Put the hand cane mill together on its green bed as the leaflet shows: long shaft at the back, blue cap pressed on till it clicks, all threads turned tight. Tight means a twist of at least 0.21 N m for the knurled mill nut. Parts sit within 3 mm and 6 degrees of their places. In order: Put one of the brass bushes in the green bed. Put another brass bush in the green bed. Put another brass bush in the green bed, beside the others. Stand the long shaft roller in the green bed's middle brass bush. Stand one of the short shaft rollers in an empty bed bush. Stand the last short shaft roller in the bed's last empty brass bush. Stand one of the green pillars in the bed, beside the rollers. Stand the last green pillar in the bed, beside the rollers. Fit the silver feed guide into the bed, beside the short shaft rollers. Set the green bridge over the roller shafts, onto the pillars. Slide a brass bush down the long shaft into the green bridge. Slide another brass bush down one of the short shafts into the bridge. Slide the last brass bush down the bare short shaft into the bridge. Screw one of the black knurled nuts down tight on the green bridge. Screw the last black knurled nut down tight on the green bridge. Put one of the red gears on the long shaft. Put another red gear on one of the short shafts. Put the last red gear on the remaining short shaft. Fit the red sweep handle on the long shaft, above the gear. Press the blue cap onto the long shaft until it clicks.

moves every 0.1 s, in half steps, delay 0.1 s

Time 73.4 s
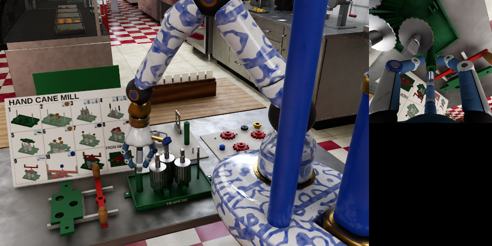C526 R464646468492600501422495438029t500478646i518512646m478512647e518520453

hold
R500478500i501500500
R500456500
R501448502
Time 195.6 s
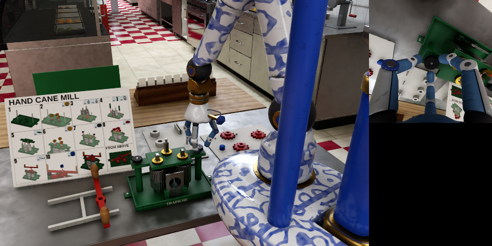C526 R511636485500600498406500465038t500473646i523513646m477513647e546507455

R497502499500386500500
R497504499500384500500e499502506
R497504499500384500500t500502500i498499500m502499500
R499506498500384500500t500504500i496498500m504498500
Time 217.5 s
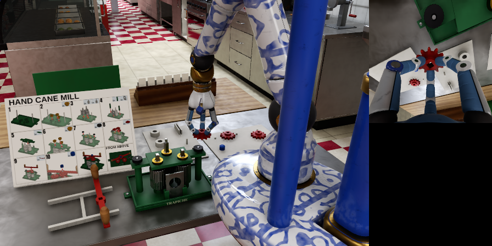C526 R512632503501600502419500559022t500480645i516510645m484509645e540509455

R417446438500492500500
R419450439500492500500
R430466446498494501500
R443486456498496501500
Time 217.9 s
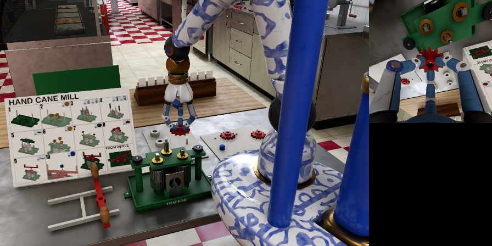C526 R494620489501600502415500553022t500480645i516510645m484509645e543507447

R462508473498496501500e473506492
R479522487
R494518495
Ri482486488m517489490
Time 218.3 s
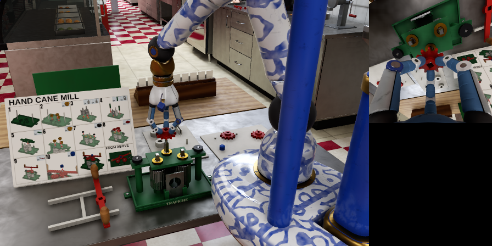C526 R485620482501600502414500551022t500480645i516510645m484509645e538508446

hold
hold
hold
R499504503497500499500
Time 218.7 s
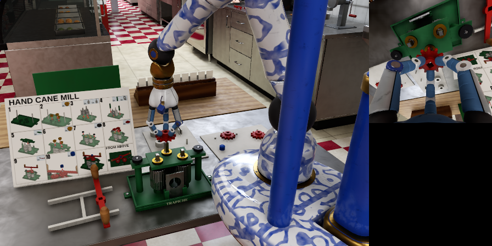C526 R485622481501600501414500551022t500480646i516509645m484509645e537508446

R499508503494500499500
R498508501
R500508500
R502508499
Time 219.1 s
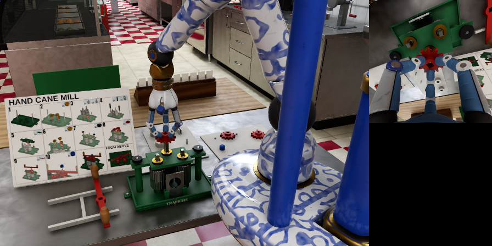C526 R484624482501600499414502551022t500480646i516509645m484509645e535509447

R500510500
R500510500
R500510500
R500508500
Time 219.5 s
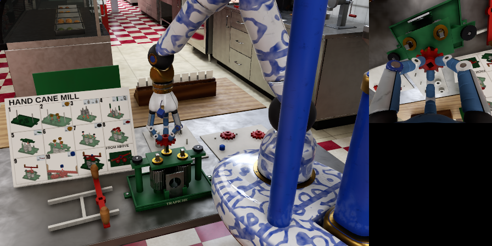C526 R484626482501600499414502551022t500480646i516509645m484509645e534510447

R500508500
R500510500
R500510500
R500508500
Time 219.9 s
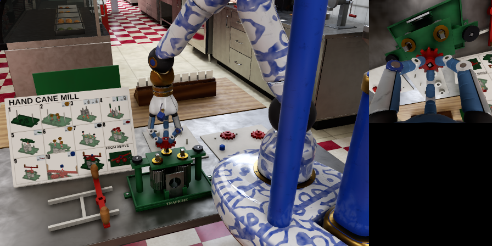C526 R484629482501600499414502551022t500480646i516509645m484509645e532510448

R500508500
R500510500
R500510500
R500508500
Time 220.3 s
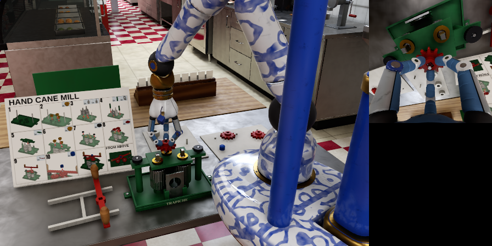C526 R484631482501600499414502551022t500480646i516509645m484509645e531511448

R500508500
R500510500
R500510500
R500508500
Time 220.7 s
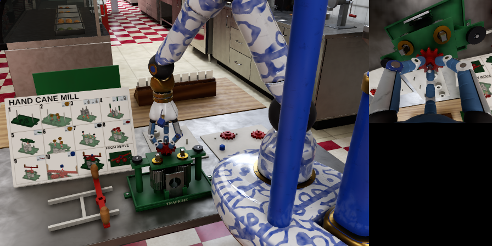C526 R484633482501600499414502551022t500480646i516509645m484509645e529512449

R500508500
hold
hold
hold
Ri483486488m516489491
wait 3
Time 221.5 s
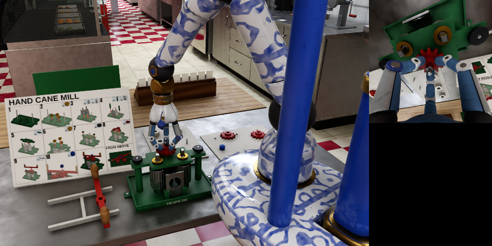C526 R484635482501600499414502551022t500480646i516509645m484509645e528512449

hold
Rt500508496i491492495m508494496
Rt500499500i499500500m501500500
Ri501500500m499500500
Rt500499500i501501500m499501500
Rt500499500i502501500m498501500
Rt500498500i502501500m498501500
Rt500497500i503501500m498501500
Rm498501500
Rt500498500i502501500m498501500
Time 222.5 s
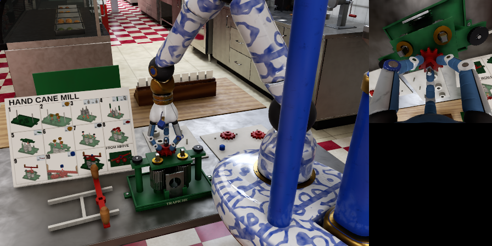C526 R484635482501600499414502551030t500476646i520511645m481511645e528512449

Rm498501500
R500488500
R500468500m499501500
R501452502t500498501i502502501m498502501
R504448502i503502501m497502501
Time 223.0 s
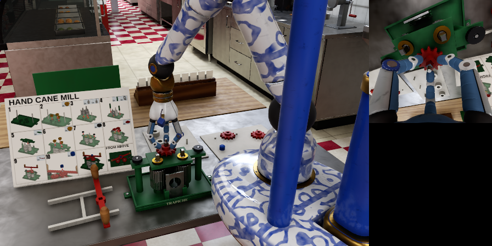C526 R484633482501600499414502551032t500475646i521511645m479512645e531511449

R511456512
R523472530t500499500
R538494552
R554518572
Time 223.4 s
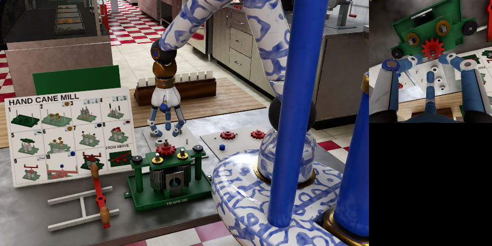C526 R487622485501600499414501551038t500473647i523513646m477513646e537508448

R565536584
R568542589502498499500
R569544591
R569544591
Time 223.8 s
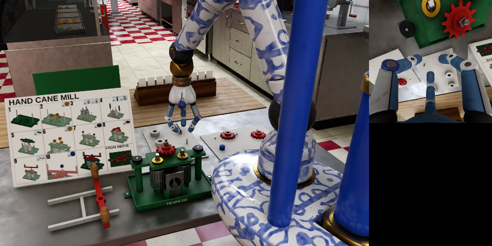C526 R500629503501600498414502551038t500472647i523513646m477514646e536511456

R570544592
R570542592503500501500
R569542591
R569544591503498501500e504540573
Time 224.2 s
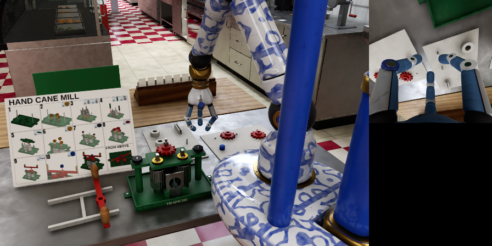C526 R515639523501600499414502550038t500472647i523513646m477514646e534517471

R569544591e509544574
R569544591e519548574
R568544589e525550572
R567542587503500501500e527554568
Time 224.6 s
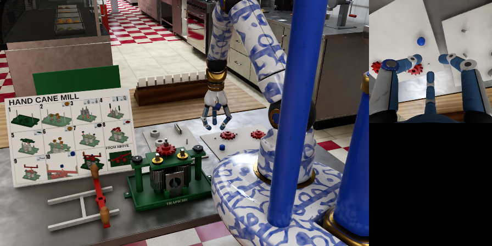C526 R531649543501600499413501549038t500472647i523513646m477514646e537527488

R555542574
R537540550
R519530528
R507512510503500501500
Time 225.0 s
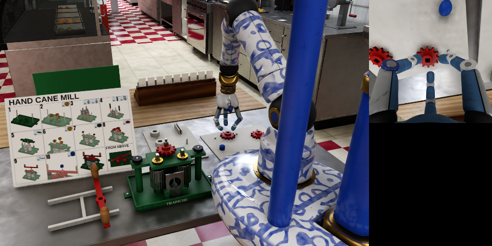C526 R543658559500600499413501549038t500472647i523513646m477514646e542538502

R501502502
hold
hold
hold
